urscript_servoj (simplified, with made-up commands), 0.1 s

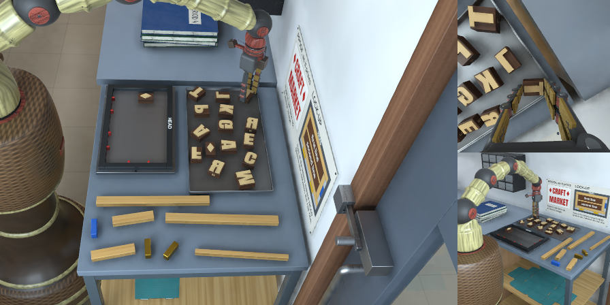R joints -13 56 13 50 0 60 46, 805 184 36, 0 0 -100, 53 85 0, 49. Torso joints 250. Base. Camera 573 -1047 1197, 10 63 -77, 99 -5 9
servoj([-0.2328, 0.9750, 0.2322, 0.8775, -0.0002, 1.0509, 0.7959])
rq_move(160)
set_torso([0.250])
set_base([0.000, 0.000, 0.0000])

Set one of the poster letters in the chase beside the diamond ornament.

servoj([-0.2329, 0.9705, 0.2285, 0.8770, -0.0001, 1.0596, 0.7961])
rq_move(178)
